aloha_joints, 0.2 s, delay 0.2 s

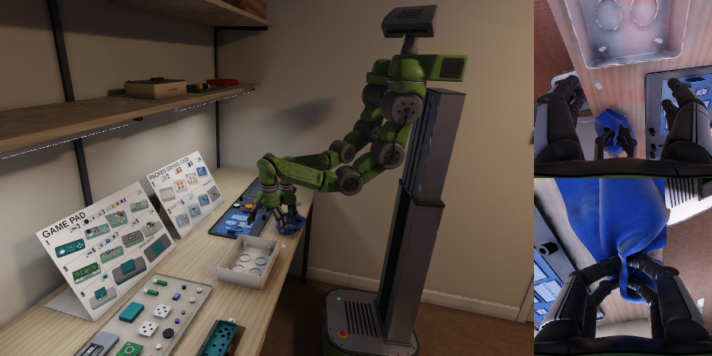R joints -38 14 33 43 144 111 25, 469 107 49, -1 0 -100, -92 38 1, 1, tips 18 -7 145, 18 10 145, -18 8 145, -18 -8 145. L joints 8 6 31 69 50 -134 -155, 531 258 103, 0 -1 -100, 96 -29 0, 125, tips 18 71 147, 18 -70 147, -18 -71 147, -18 71 147. Torso joints 800. Base. Camera 399 1378 730, 11 -93 -35, -99 -13 3
[0.135, 0.112, 0.538, 1.200, 0.878, -2.346, -2.703, 0.99, 0.018, 0.071, 0.147, 0.018, -0.070, 0.147, -0.018, -0.071, 0.147, -0.018, 0.071, 0.147, -0.665, 0.243, 0.584, 0.753, 2.517, 1.931, 0.433, 0.01, 0.018, -0.007, 0.145, 0.018, 0.010, 0.145, -0.018, 0.008, 0.145, -0.018, -0.008, 0.145, 0.800, 0.000, 0.000, 0.000]

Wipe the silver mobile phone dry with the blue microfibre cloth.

[0.136, 0.113, 0.537, 1.199, 0.877, -2.345, -2.703, 0.99, 0.018, 0.071, 0.147, 0.018, -0.070, 0.147, -0.018, -0.070, 0.146, -0.018, 0.070, 0.147, -0.669, 0.275, 0.559, 0.731, 2.527, 1.911, 0.448, 0.00, 0.018, 0.019, 0.127, 0.018, -0.028, 0.118, -0.018, -0.029, 0.118, -0.018, 0.029, 0.118, 0.799, 0.000, 0.000, 0.000]
